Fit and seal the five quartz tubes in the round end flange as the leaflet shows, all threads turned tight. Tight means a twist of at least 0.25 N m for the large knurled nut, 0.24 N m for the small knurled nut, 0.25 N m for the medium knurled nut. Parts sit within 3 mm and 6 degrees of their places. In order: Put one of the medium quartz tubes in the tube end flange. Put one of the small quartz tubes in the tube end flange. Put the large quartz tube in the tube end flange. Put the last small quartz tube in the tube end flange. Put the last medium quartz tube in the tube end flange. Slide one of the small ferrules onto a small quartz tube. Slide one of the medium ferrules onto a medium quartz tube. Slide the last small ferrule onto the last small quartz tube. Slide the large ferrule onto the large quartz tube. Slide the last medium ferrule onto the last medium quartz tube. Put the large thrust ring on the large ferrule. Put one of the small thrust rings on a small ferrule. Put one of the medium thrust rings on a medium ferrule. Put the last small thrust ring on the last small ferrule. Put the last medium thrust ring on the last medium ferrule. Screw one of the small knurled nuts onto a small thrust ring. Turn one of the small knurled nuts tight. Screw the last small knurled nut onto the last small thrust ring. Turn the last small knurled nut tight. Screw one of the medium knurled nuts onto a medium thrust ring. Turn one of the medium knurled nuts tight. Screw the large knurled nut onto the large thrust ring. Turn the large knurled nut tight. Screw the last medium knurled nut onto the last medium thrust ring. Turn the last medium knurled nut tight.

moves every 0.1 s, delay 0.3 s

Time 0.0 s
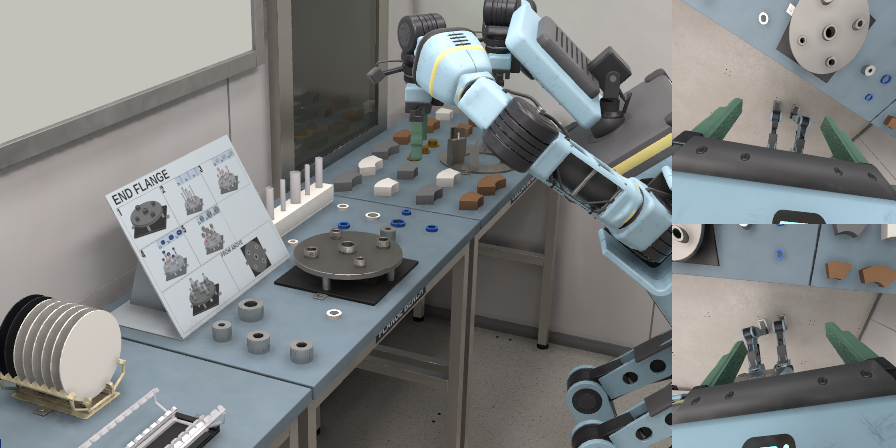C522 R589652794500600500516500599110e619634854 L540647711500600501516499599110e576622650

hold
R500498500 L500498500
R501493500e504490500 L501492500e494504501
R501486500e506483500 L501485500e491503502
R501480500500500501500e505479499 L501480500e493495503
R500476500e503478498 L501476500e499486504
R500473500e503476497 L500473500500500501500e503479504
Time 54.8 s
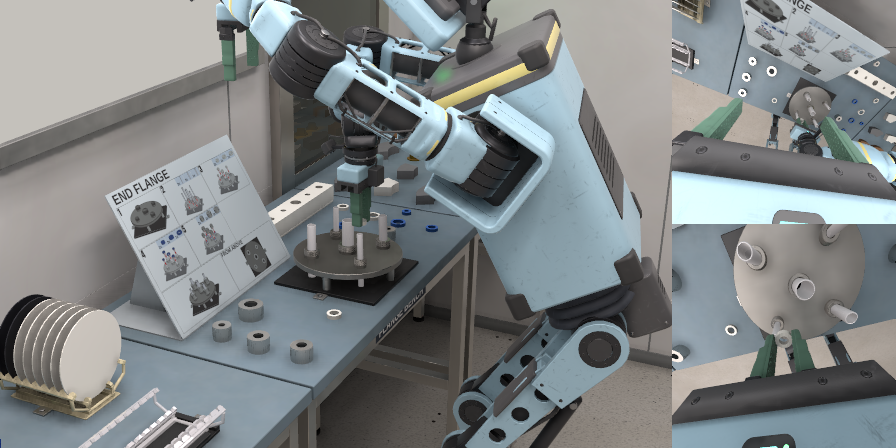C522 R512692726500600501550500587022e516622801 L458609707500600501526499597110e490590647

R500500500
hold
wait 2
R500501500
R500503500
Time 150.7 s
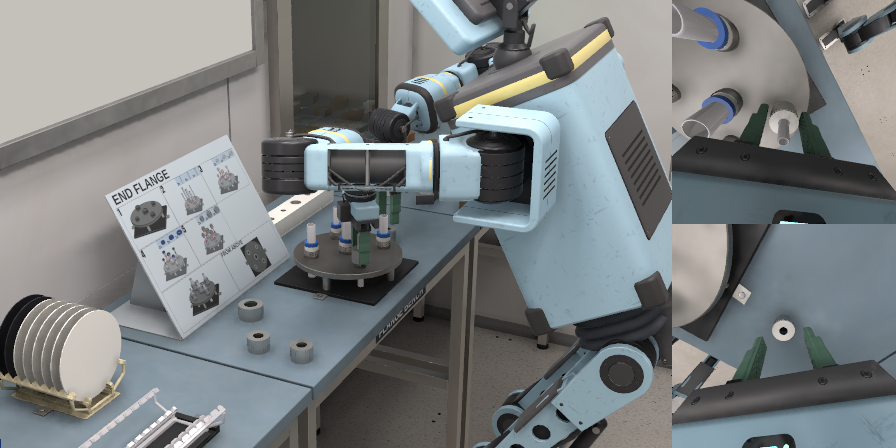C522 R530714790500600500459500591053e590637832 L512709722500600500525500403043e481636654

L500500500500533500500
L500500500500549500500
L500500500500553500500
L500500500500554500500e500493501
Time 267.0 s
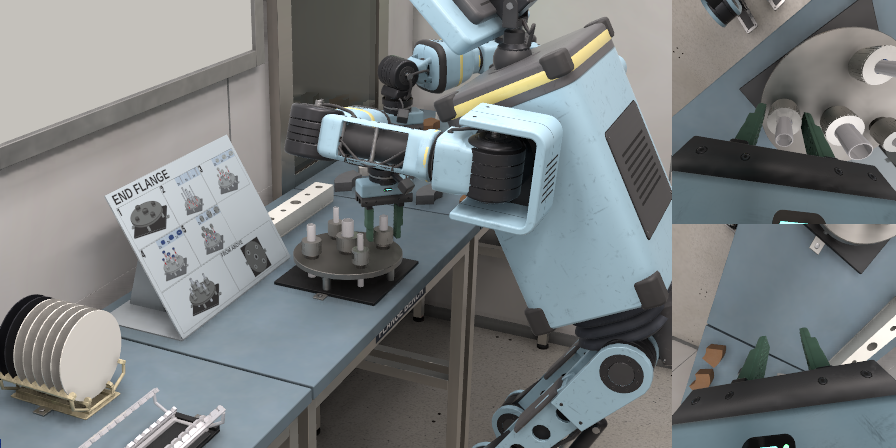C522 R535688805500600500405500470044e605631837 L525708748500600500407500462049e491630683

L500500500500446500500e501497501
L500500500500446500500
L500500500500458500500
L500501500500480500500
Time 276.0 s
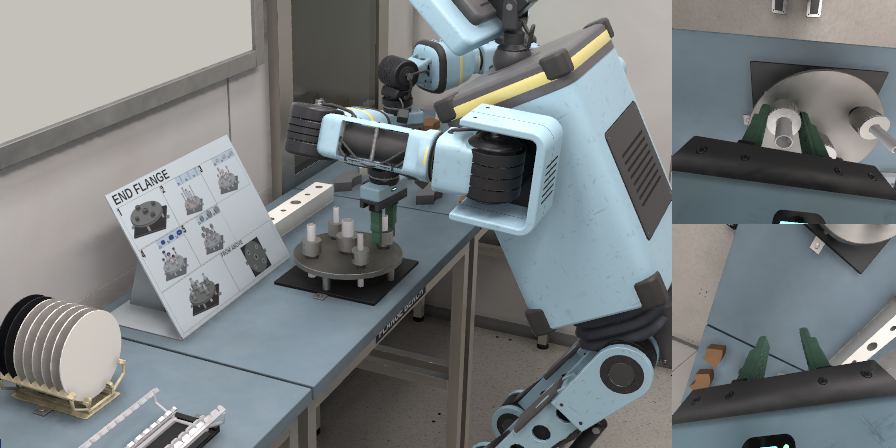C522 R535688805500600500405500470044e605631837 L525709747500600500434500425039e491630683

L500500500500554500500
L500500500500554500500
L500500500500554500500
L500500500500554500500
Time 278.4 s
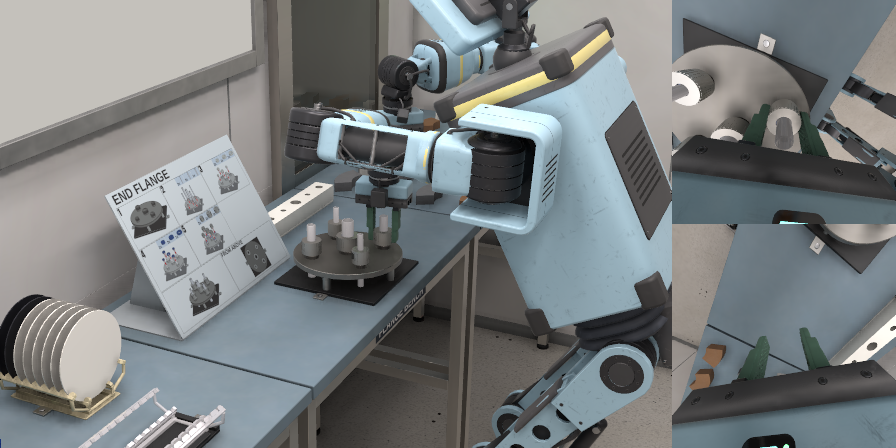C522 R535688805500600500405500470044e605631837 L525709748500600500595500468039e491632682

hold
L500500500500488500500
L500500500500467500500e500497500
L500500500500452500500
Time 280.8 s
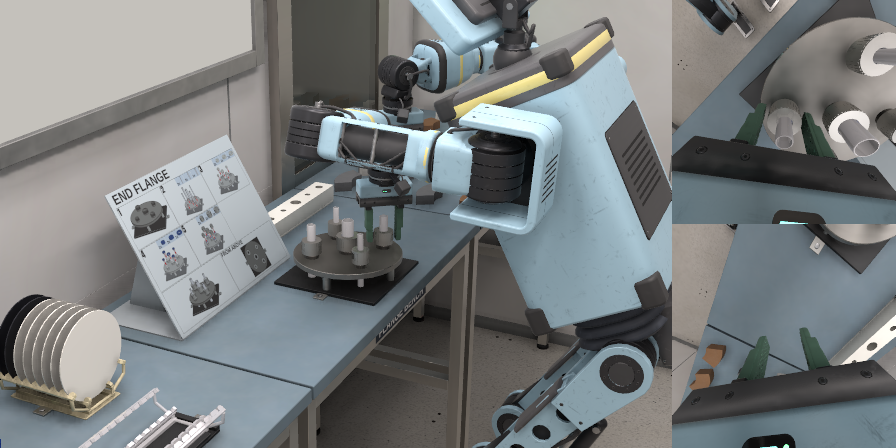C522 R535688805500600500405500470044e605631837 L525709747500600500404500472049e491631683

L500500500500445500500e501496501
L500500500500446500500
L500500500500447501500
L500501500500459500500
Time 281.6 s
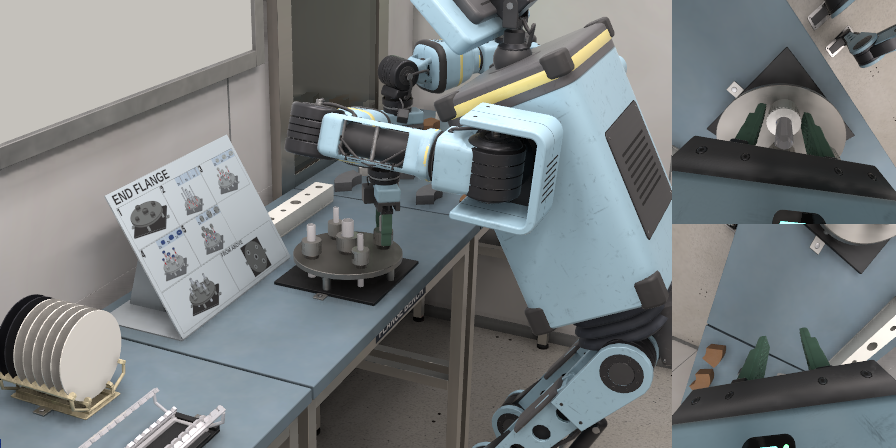C522 R535688805500600500405500470044e605631837 L525709747500600500518500402049e491630683

hold
L500500500500500500500
hold
L500500500500512500500
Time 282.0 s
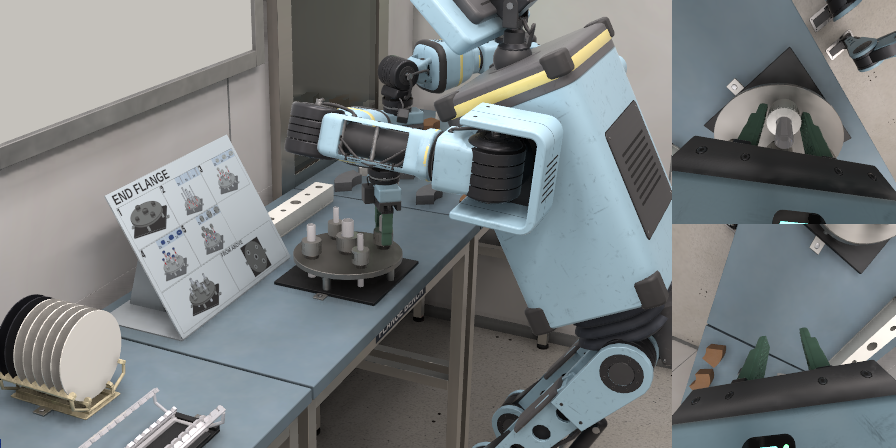C522 R535688805500600500405500470044e605631837 L525709747500600500519500402039e491630683

L500500500500532500492
L500500500500547500500
L500500500500552500500
L500500500500553500500e501499502
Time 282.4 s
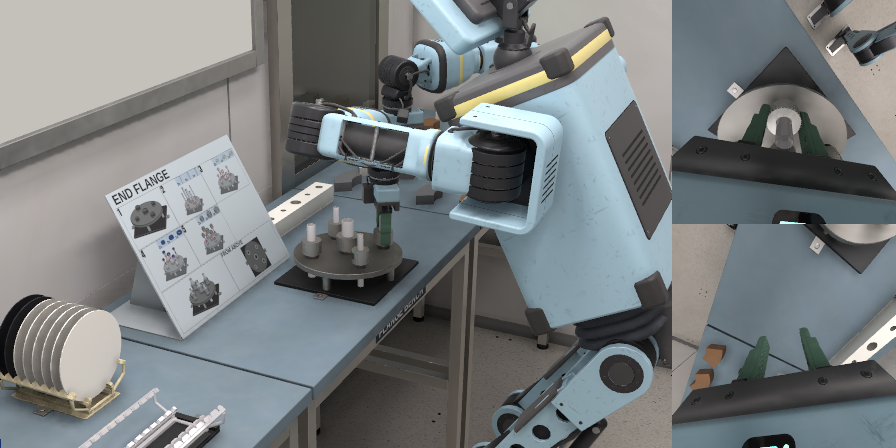C522 R535688805500600500405500470044e605631837 L525709747500600500506500400039e491630683

L500500500500553500500
L500500500500552500500
L500500500500553500500
L500500500500553500500
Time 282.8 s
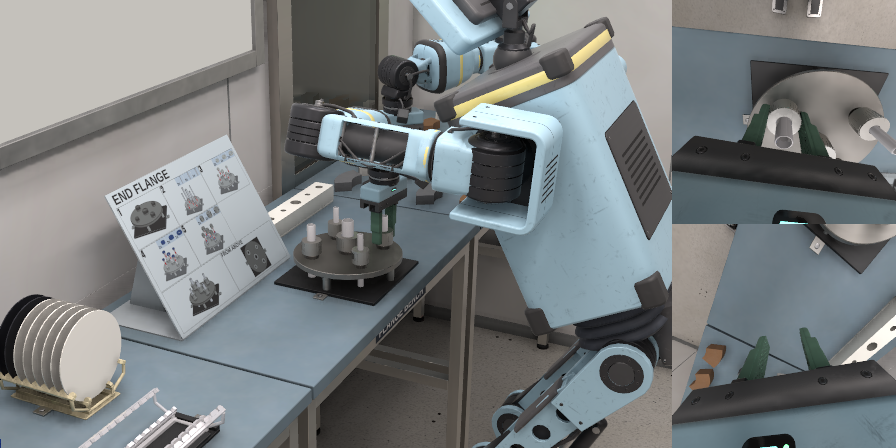C522 R535688805500600500405500470044e605631837 L525709747500600500435500424039e491630683

L500500500500552500500
L500500500500552500500e500498500
L500500500500553500500
L500500500500552500500
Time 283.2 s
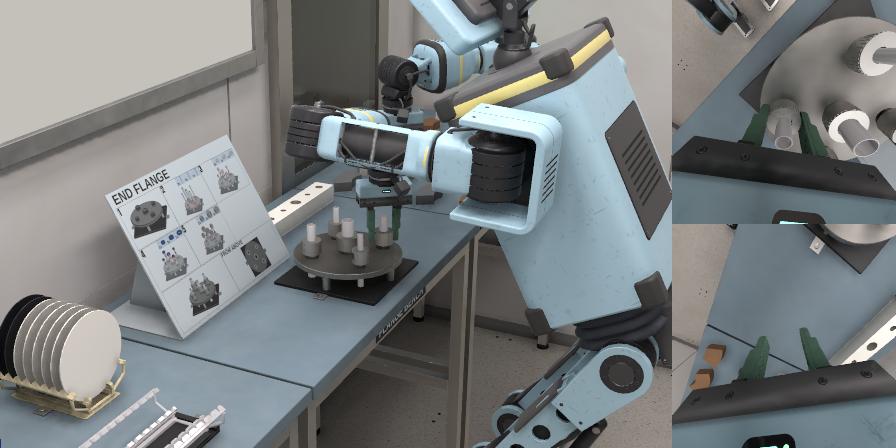C522 R535688805500600500405500470044e605631837 L525709747500600500400500492039e491631683

L500500500500553500500
L501500500500553500500
L501500500500553500500
L501500500500553500500e500498500
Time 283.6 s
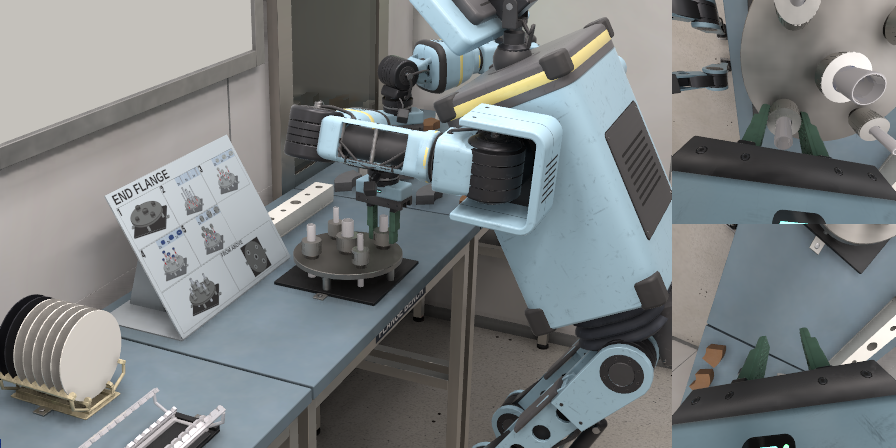C522 R535688805500600500405500470044e605631837 L525709747500600500424500565039e491631683

L501500500500553500500
L501500500500552500500
L501500500500552500500
L501500500500550500500
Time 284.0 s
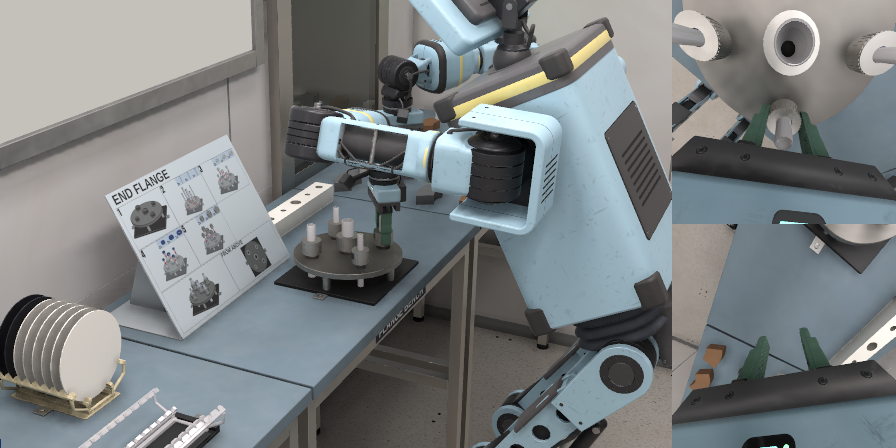C522 R535688805500600500405500470044e605631837 L525709747500600500493500600039e491631683

L501500500500545500500
L501500500500541500500e501497501
L501500500500541500500
L500500500500542500500
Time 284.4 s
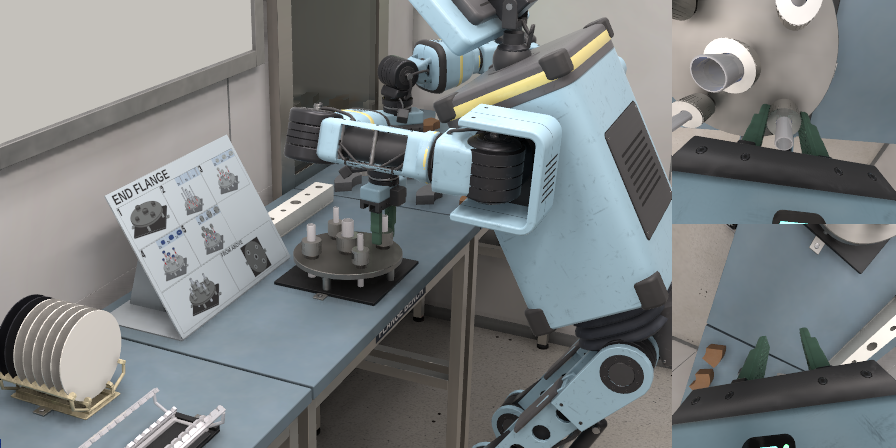C522 R535688805500600500405500470044e605631837 L525709747500600500562500578039e491632682

L500500500500542500500
L500500501500533500500
L500500500500517500500
hold
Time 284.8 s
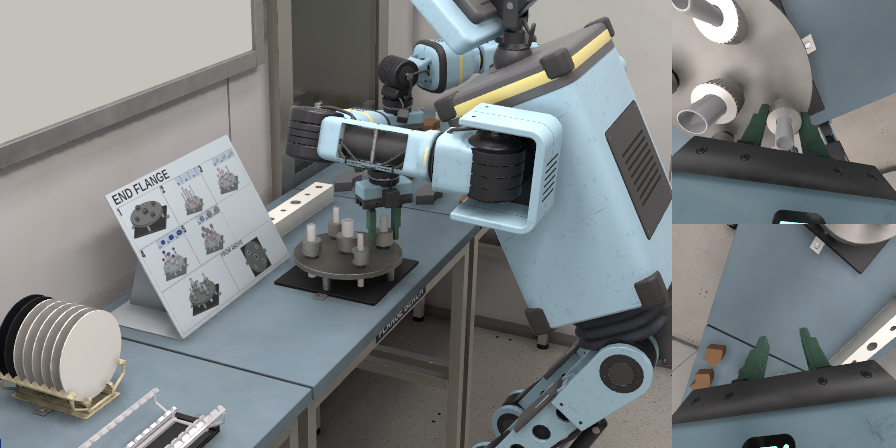C522 R535688805500600500405500470044e605630837 L525709747500600500595500530041e491631683

hold
L500500500500502500510
L500500500500502500509
hold
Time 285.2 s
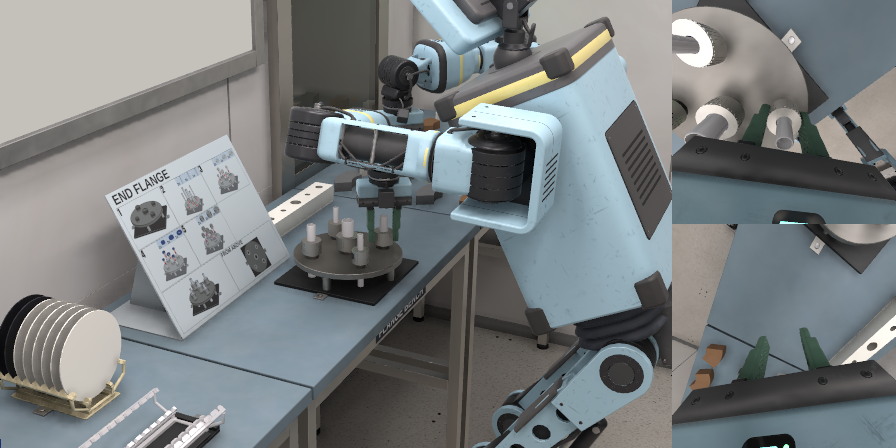C522 R535688805500600500405500470044e605631837 L525709747500600500600500510040e491632683

hold
L500498500
L500490500
L500481500
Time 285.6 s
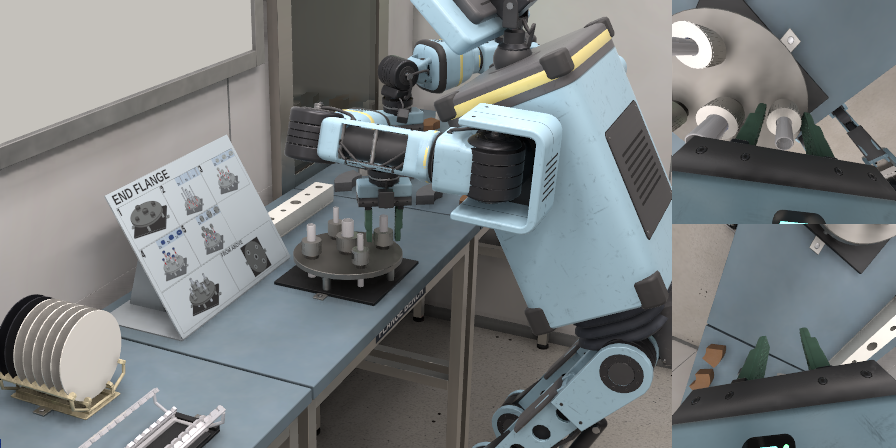C522 R535688805500600500405500470044e605630837 L525709747500600500600500508049e491632683

L500471500
L500467499
L499473495
L499482488
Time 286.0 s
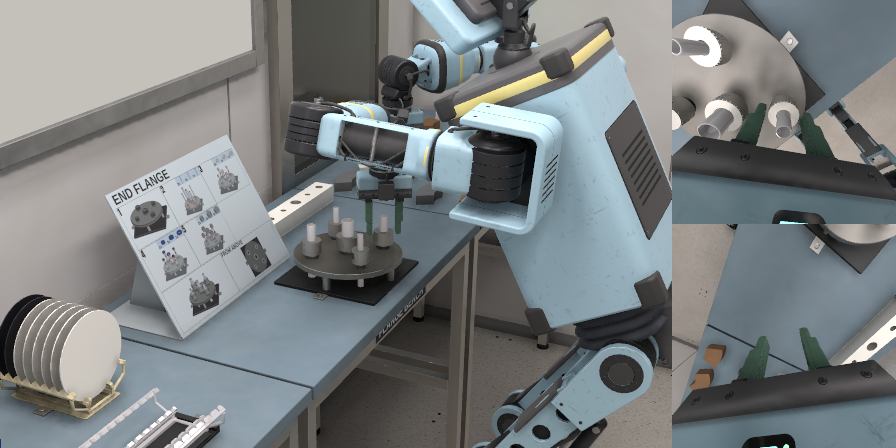C522 R535688805500600500405500470044e605630837 L525704747500600500600500508049e491629682

L497488473e491487477
L496492459e487487465
L495493450
L494494447
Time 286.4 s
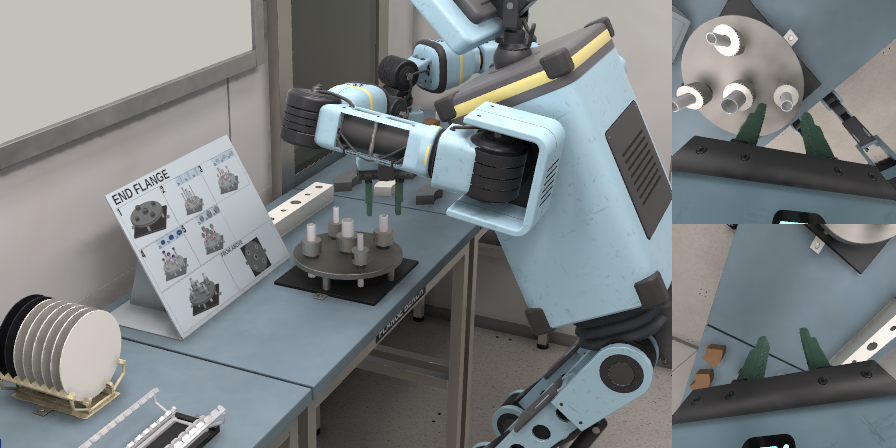C522 R535688805500600500405500470044e605631837 L525693744500600500600500508049e490623679

L494493445
L495494446
L495494447e496494447
L495495450e501495448
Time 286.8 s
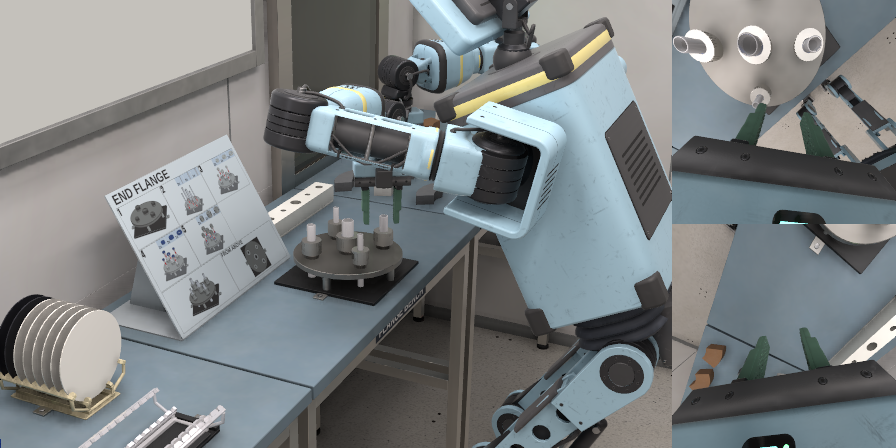C522 R535688805500600500405500470044e605631837 L522690722500600500600500508049e484619661

L496498462e502498458
L497502475
L498502488
L499500496
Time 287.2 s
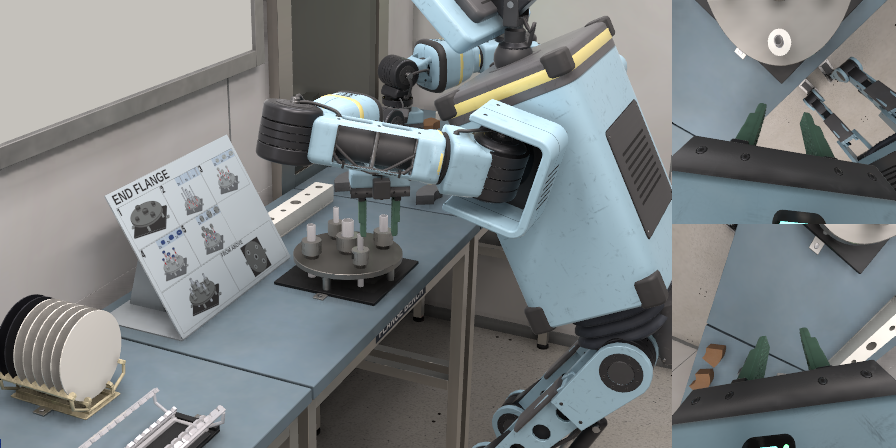C522 R535688805500600500405500470044e605630837 L520687700500600501600500508049e482617637

hold
hold
hold
hold
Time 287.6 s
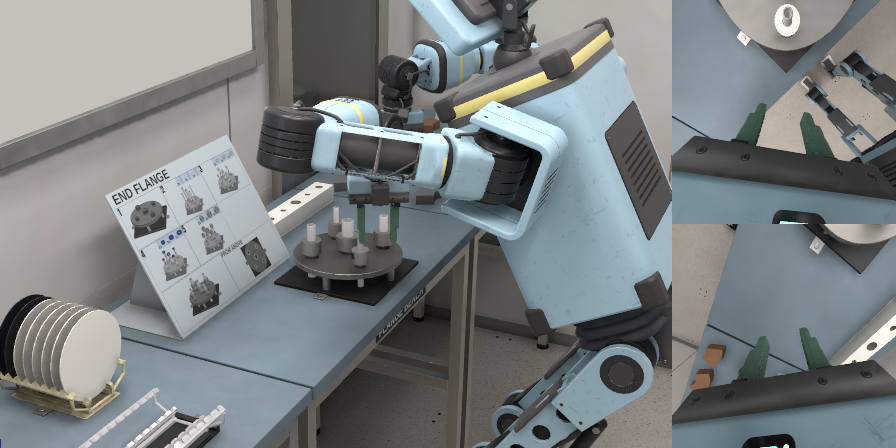C522 R535688805500600500405500470044e605631837 L520688695500600500600500508049e483617630

hold
hold
hold
hold
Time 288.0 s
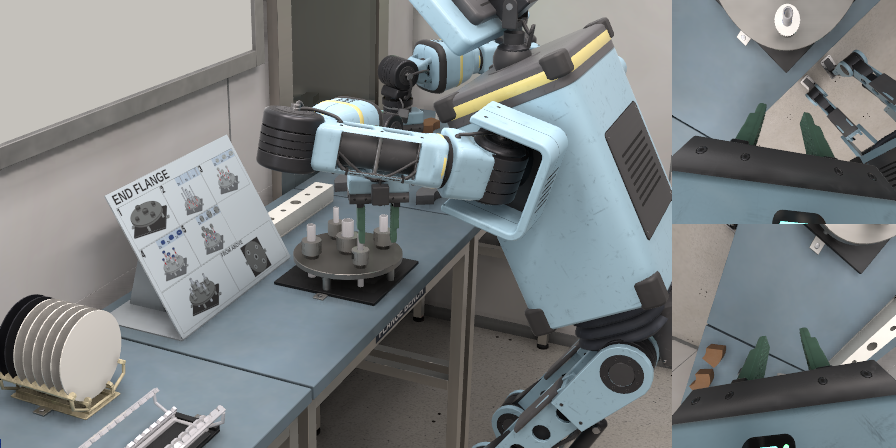C522 R535688805500600500405500470044e605631837 L520688695500600500600500508049e483617630

hold
hold
hold
hold
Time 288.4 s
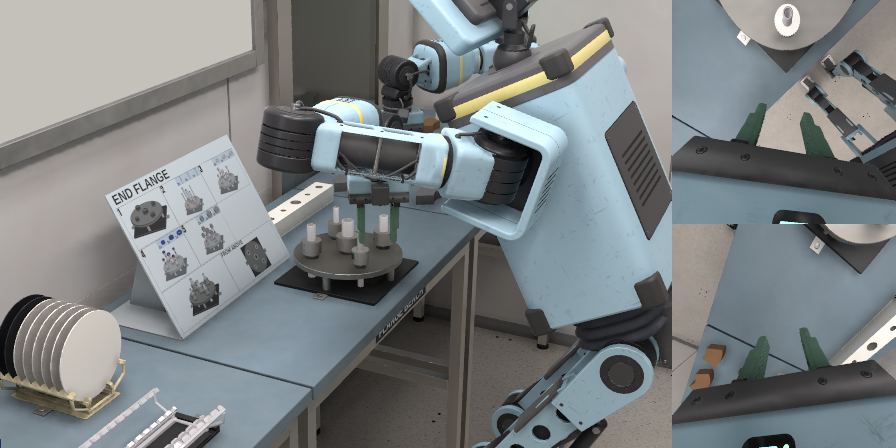C522 R535688805500600500405500470044e605631837 L520688695500600500600500508049e483617630

done
